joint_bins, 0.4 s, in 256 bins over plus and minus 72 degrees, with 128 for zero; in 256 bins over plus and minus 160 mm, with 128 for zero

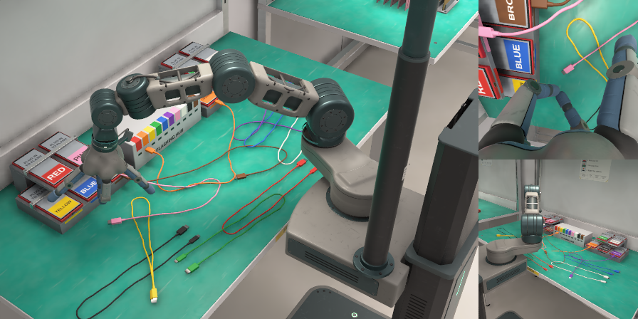R joints 27 -74 54 52 -2 64 -93, 585 343 94, 10 13 -99, -79 61 0, 0, tips 0 -10 155, 120 0 142, 0 7 154, -119 0 143. Torso joints 562. Base. Camera -368 1107 1201, 44 -63 -64, -82 -58 0

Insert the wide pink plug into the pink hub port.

127 129 129 127 128 127 128 10 128 128 128 128 128 127 128 130 129 127 128 127 128 128 128 128
